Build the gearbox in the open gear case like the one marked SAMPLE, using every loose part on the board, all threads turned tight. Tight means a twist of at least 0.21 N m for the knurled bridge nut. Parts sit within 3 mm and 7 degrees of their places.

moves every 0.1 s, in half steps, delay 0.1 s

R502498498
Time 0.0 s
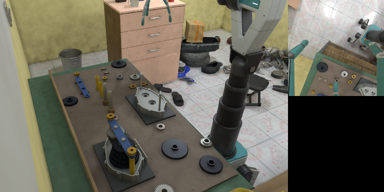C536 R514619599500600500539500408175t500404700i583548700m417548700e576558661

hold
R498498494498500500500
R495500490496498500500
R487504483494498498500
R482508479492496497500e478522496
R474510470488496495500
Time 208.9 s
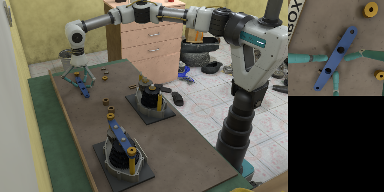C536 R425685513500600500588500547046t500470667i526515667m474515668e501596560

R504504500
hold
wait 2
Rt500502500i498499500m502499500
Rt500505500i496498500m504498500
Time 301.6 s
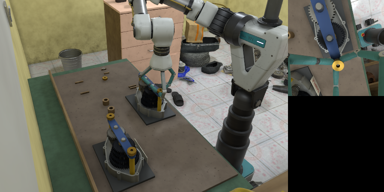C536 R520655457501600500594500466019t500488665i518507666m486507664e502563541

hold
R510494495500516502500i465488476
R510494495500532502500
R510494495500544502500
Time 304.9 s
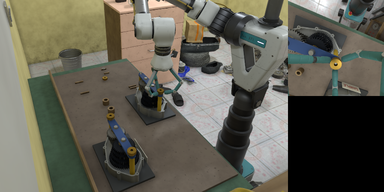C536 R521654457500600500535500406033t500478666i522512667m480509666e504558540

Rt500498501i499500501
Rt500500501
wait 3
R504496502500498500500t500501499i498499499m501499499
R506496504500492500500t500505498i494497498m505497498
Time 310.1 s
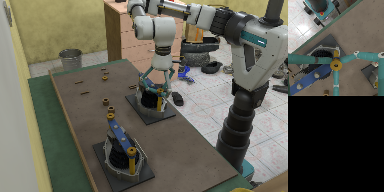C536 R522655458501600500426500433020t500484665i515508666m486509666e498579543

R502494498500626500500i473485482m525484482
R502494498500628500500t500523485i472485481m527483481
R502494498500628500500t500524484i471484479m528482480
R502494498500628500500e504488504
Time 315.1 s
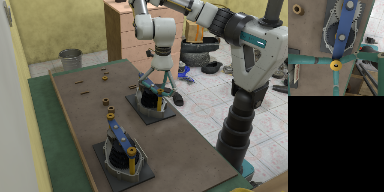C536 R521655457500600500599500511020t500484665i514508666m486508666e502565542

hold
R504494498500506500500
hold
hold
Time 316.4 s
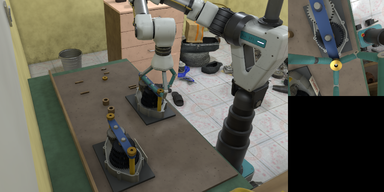C536 R521655457500600500593500462020t500484665i515508666m486509666e502563541

R504492500500506502500
hold
hold
hold
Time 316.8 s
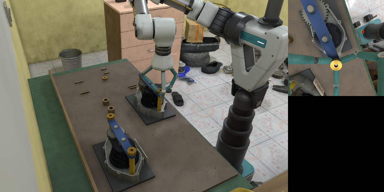C536 R521655457500600500591500458020t500484665i515507666m486509666e502563541

R504494498500516500500
R504494498500534500500
R504494498500546500500i470486478m527481478e506488504
R504492498500550500500
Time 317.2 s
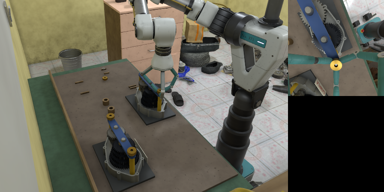C536 R521655457500600500586500448020t500484665i515507666m486509666e503562541

R504492498500550500500
R504492498500548500500
R504494498500534500500
hold
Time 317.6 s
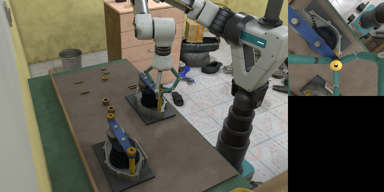C536 R521655457500600500568500426020t500484665i514508666m486508666e503560541

hold
hold
hold
hold
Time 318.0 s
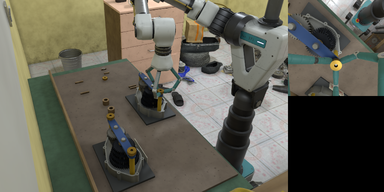C536 R521655457501600500564500423020t500484665i514508666m485508666e503560541

R502492498502514502500
R502492498502530502500
R504492498500540502500
R504494498500544500500
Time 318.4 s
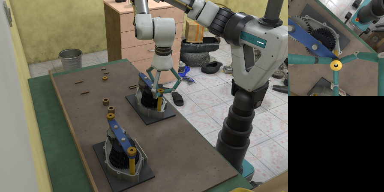C536 R521655458500600501556501417020t500484665i514509666m486508666e504559541

R504494498500544500500
R502492498500544500500
R502492498500530500500
R502492498500516500500
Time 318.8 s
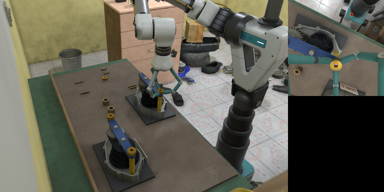C536 R521655457500600500534500406020t500484665i514508666m486508666e504559541

hold
hold
hold
hold
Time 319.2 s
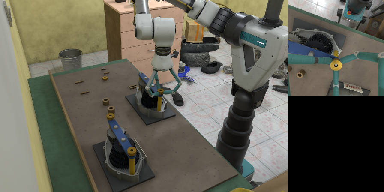C536 R521655457500600500530500405020t500484665i514508666m486508666e504559541

Rt500516491i480489487m519487487
R504494498500494500500t500504498i494497498m505496498
R504494498500474500500t500499500i500500501m500500501
R502494500502450500500t500499499i500501500m500501500e498506506
R502496500502416502500t500499499i501501499m500501499
R502498500502388502500t500499499i501500499m499501499
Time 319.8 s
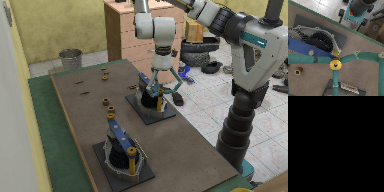C536 R521654457500600500546500411025t500481666i516510668m484508667e504559541

R504498500500370500500t500498500i502500499m498501499
R504498500500362500500i502500499m498501499e491528511
R502498500500360500500t500499500m499501500
R504498500500360500500t500500501i501501501m499501501
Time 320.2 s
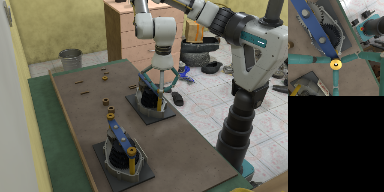C536 R521654457500600500594500466029t500479666i518510666m482510666e502563542

R504498500500360500500t500499501i501501501m499501501e493526508
R504498498500360500500t500499501m499501501
R502498500500360502500t500499501
R502498500500366502500t500499501e495520510
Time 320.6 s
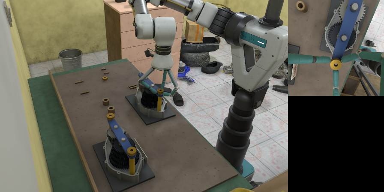C536 R522654457500600500589500546031t500478667i519511667m481511667e501567542

R502498500500404500500
R504498498500448500500
R504498498
hold
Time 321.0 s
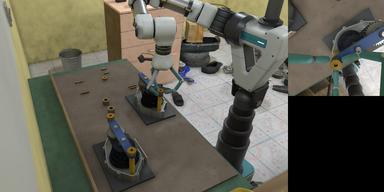C536 R521654457500600500554500584032t500477667i519511667m481511667e501569542

hold
hold
R502498500500502500500t500505500i496497500m504498500
hold
R502498500500504500500t500505500m504498500
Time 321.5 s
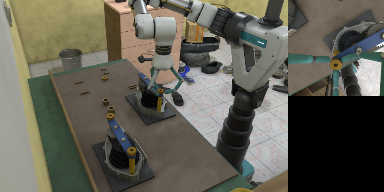C536 R521654457500600500554500584027t500480668i517510667m483510667e501569543

R502498500500508500500t500501500i499500500m501500500
R502498498500514500500t500510494i488493494m512493493
R502498500500522500500t500520486i477487485m523486484
R504498498500526500500t500526480i470483477m530482476
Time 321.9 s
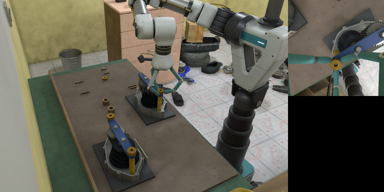C536 R521654457500600500559500581022t500483667i515509667m485509667e501569543

R504496500500530500500t500525482m529483478
R504494500500530500500t500524484i471484479m528482479
R504494500500530502500t500523485m527481480
R504494500500530502500i470486479
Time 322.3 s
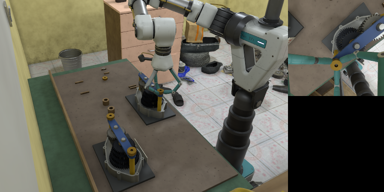C536 R521655457500600500571500570020t500484665i516506666m487511665e501568542

R502494500500530502500
R502494502500530500500i468488479m524479481
R502494502498530500500e505492508
R502494502498522500500
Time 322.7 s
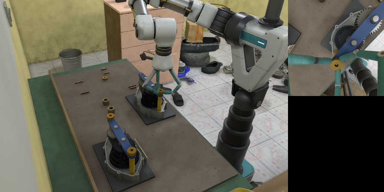C536 R521655457499600501582500557020t500484665i517505666m489512665e501567542

Ri467491479m522476481
hold
hold
Rt500518489i475490485m518485486
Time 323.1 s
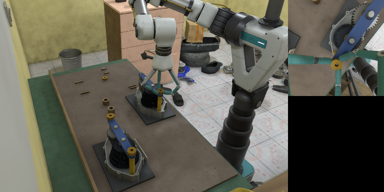C536 R521655457500600500586500552020t500484665i518504666m490512665e501566542

Rt500506497i490497497m506493497
Rt500499500i499500501m500500501
Rt500499500i500501500m499500500
Rt500499499i500501499m499500499
Rt500499499i501501499m499500499
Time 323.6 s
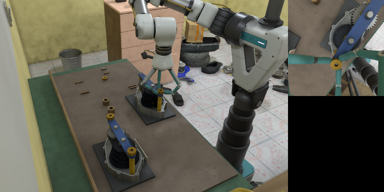C536 R521654457500600500586500551025t500481666i519504667m488515667e501566543

Rt500495500i504504500m495501499
Rt500494501i503505501m492499500
Rt500495502i502506501m492498501
Rt500499502i500504501m496498501
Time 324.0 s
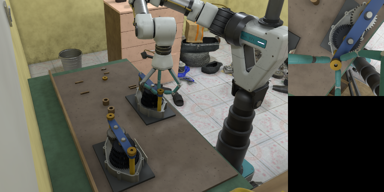C536 R521654458500600500586500551034t500476666i522508667m482514666e501566543

R504496498
R504482498
R504466498i500501500
R502456498
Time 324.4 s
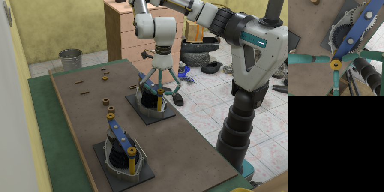C536 R521653457500600500586501551036t500476668i521511667m479513667e502566543

R504458500
R502470500
hold
hold
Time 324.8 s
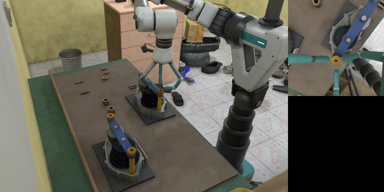C536 R521647458499600500586501551036t500476668i521512667m479513667e502564543

hold
hold
R491494517500496500500t500505500i496498500m504497501
R475492538500492500500
R453492569500486500500t500505500i496498500m504497500
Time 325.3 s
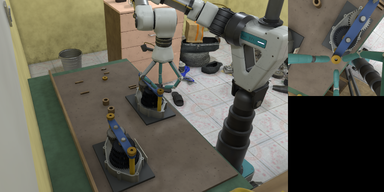C536 R520646459500600500585500552031t500479668i519511667m481511668e503565547

R437496591500482500500t500501500i499500500m501499500
R424500606500476500500t500507496i493496496m508495495e531544619
R419502612502474500500t500502500i498499500m502499500e537544619
R419502614502470502500t500504498i495497498m505497498e544544612
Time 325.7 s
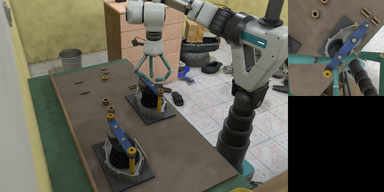C536 R509646474500600499579500561018t500485665i514508665m487507665e507571565

R421502612502470502500t500498502i501501502m497501502
R421506612502468502500t500498501
R421510612502468500500i502501502
R421524608502466500500m499501501
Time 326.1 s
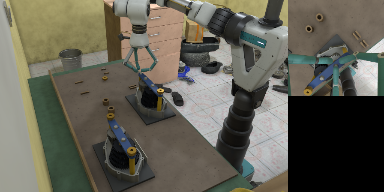C536 R495647493500600499567501574020t500483667i514509667m486508667e515580582

R424538606502466502500
R426550605502466502500
R426552605500466502500
R426554605500466502500
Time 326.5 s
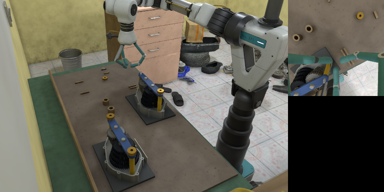C536 R481654511500600500551500586021t500483667i514509668m485508667e522588592

R426554605500466502500
R428556603502466502500
R426554603502466502500
R426554603502468502500
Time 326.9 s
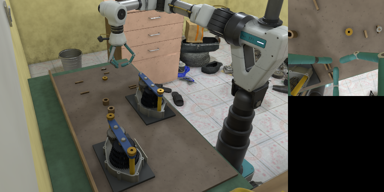C536 R468664529500600499533501594021t500483667i514509668m485508667e527593597

R426554605502470502500e509508511
R428554603500470502500e504504504
R428554601500472502500
R435548593500476502500
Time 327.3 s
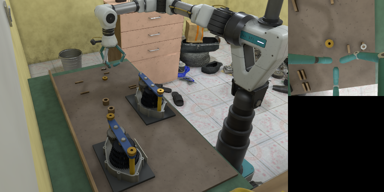C536 R455673546500600499516501599021t500483667i514509668m485508667e528594598

R442542582502480502500
R457530561502486502500
R473520542502490502500
R486508523
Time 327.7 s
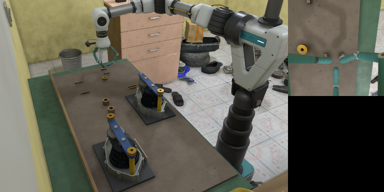C536 R445681560500600499505501600021t500483667i514509668m485508667e526595597

hold
hold
hold
hold
hold
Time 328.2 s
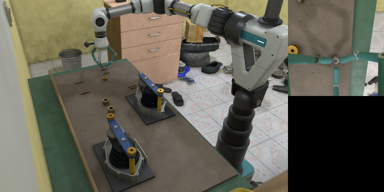C536 R443682562500600500503500600021t500483667i514509668m485508667e526595597

R504506498
R506516498
R506520498
R504518498
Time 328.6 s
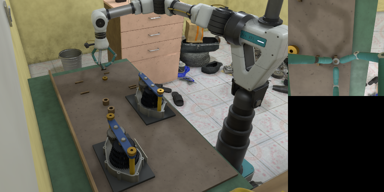C536 R444684562500600500503500600021t500483667i514509668m485508667e526595597

hold
R504502498
R504498498
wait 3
R504500498
hold
hold
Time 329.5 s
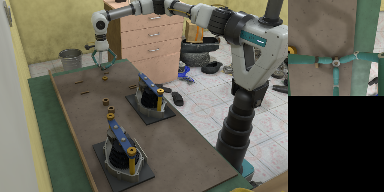C536 R444686562500600500503500600021t500483667i514509668m486509667e525596596

Rm499499502
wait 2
Rt500505500i496497500m503497501
hold
Rt500505500i496498500m504497501
Rt500501499i498499498m502498499
Rt500502498i495498497m505497498
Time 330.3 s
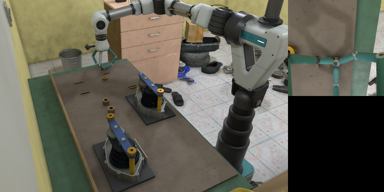C536 R444686562500600500503500600015t500487667i512507668m487508667e526596596

hold
R502494500t500503499i495497498m505497498
R502482498t500504499m506497498
R509466491500498500500t500504498i494497497m507496497
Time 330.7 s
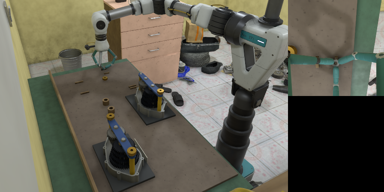C536 R444685562500600500503500600013t500488667i511506667m488507667e525596596

R522450478500494500500t500506497i493496496
R539442459500490500500i492496496m508495496
R557442438500484500500
R570444421500478500500t500507496i491495495m509494495
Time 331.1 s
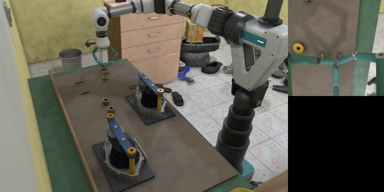C536 R447678557500600500499500600013t500488667i511506667m488507667e528595599

R579446412500474500500t500508495i490495494m510494494
R581448408500472500500
R581448408500470498500t500509495i489494494m511493494
R581448408500470498500
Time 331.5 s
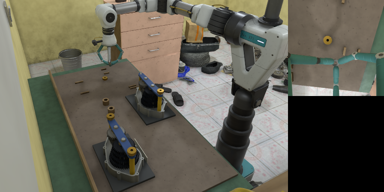C536 R460669543499600500484500599013t500488666i511506667m488507667e530595600

R581448408500468498500
R581448408498468498500
R581446408498468498500
R581448408500468498500e478478478
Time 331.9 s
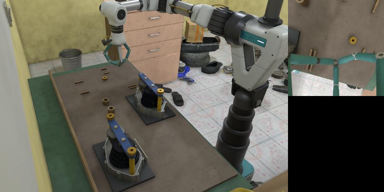C536 R473661527499600500466500594013t500488666i511506667m488507667e527593598

R581446408500468500500
R581448408500470500500
R581448410500472498500e469470461
R575454416500474498500e467468461
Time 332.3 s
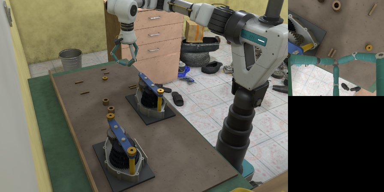C536 R487652512499600500450500586013t500488666i511506667m488507667e521588592

R566458425500478498500
R555468438498484500500
R542478455498490500500
R528486472
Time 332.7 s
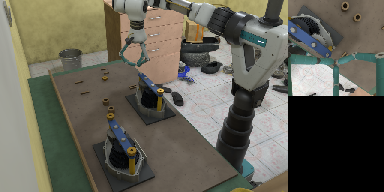C536 R497646500500600500439500580013t500488666i511506667m488507667e516583585

hold
R506496494500498498500
hold
R502498500
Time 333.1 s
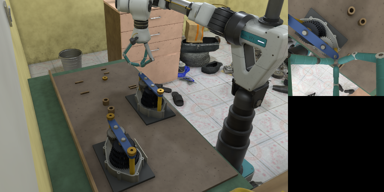C536 R500645497500600500438500578013t500488666i511506667m488507667e515583584

hold
R504500500
R504510498m511492493
R504524496
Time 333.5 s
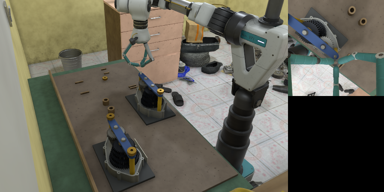C536 R500645497501600500438501578013t500488666i511506667m488507667e515583584

R504532496
R504534498
R504530500
R504526500
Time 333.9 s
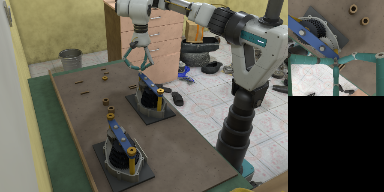C536 R500651497501600500438500578013t500488667i511506667m488507667e515585584

R504520500
R502516498
R502510498
hold
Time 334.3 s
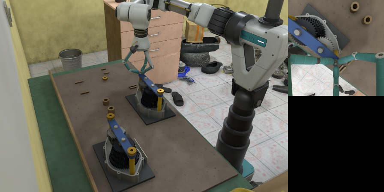C536 R500655497501600500438501578013t500488667i511506667m488507667e515586584

hold
hold
Rt500507496i492495496m509494495
Rt500502499i497498499m503498499
Rt500499500i501500500m499500500
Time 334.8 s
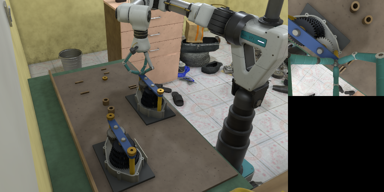C536 R500655497501600500438501578013t500488666i511506667m488507667e515586584

Rt500498500i501501500m499501500
Rt500498500i502501500m498501500
Rt500496500i504502500m497502500
Ri503502500m498501500
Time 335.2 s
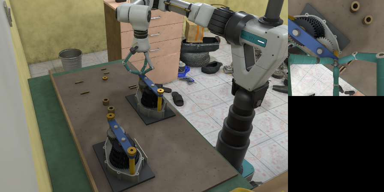C536 R500655497501600500438501578017t500486667i512507667m486508667e515586584

Rt500497501
R504494500i501501500
R504482500
R504466498
